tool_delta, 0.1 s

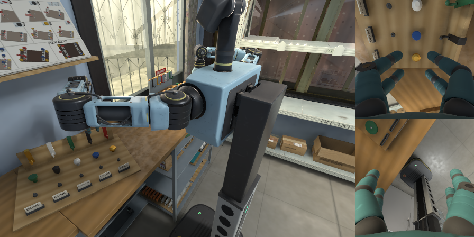R 129 405 1034, 0 100 0, 99 0 11, 112, tips 19 -66 131, 19 66 131, -19 66 131, -19 -66 131. L -415 476 699, -1 100 0, -58 0 82, 39, tips 19 28 131, 19 -28 131, -19 -27 131, -19 27 131. Base. Camera 676, 0 52 86, 100 0 0

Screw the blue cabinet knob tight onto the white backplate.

R501500500i500500500m500500500r500500500 L500502543500500500501t500499500i500500500m500501500r500500500 B500500500
